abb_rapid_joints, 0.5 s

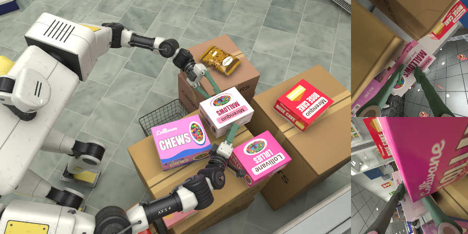R joints 112 -12 -67 38 -31 19 143, 791 296 617, 16 95 -25, -21 -22 -95, 26. L joints 34 55 8 99 -25 29 -13, 691 440 614, 76 -64 -5, 35 35 87, 29. Torso joints 65. Camera 747 -254 1582, -17 49 -86, 96 28 -3
T_ROB_R: MoveAbsJ [112.3,-11.7,-67.2,37.9,-31.2,18.7,142.9], vmax, fine, tool0;
T_ROB_R: g_MoveTo 25.5;
T_ROB_L: MoveAbsJ [34.4,55.4,7.9,98.9,-24.9,28.6,-12.6], vmax, fine, tool0;
T_ROB_L: g_MoveTo 28.9;
Set_torso [65.4];

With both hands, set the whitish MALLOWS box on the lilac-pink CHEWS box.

T_ROB_R: MoveAbsJ [116.4,-9.2,-65.8,47.2,-33.5,13.7,149.8], vmax, fine, tool0;
T_ROB_L: MoveAbsJ [33.1,58.7,15.1,106.1,-26.4,24.4,-4.5], vmax, fine, tool0;
T_ROB_L: g_MoveTo 29.0;
